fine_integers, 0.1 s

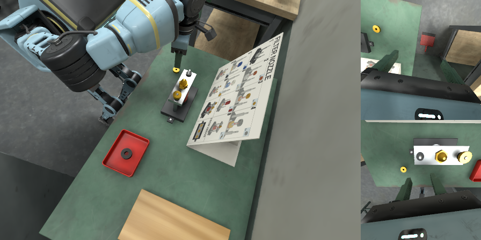R 514 -72 176, 0 0 -100, 28 -96 0, 48. L 487 221 197, 0 0 -100, 0 100 0, 110. Base. Camera 674 -513 650, -10 43 -90, 90 43 10
51389,-7168,17622,-31099,-4390,41,4778,48711,22086,19664,-23,31414,6,11000,0,0,0

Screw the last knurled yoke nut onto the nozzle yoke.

49633,-3426,15122,-29399,-10867,-36,4778,48719,22082,19675,-22,31412,-2,11000,-7,-3,1
